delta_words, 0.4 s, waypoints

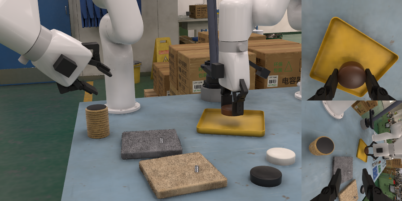R -137 180 867, 66 59 46, 65 -76 4, 48. L 213 295 992, 0 100 0, 25 0 -97, 59. Camera 354, -1 27 96, 100 4 0

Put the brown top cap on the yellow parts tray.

R right 0 L down 28 tipaway 0 close 15
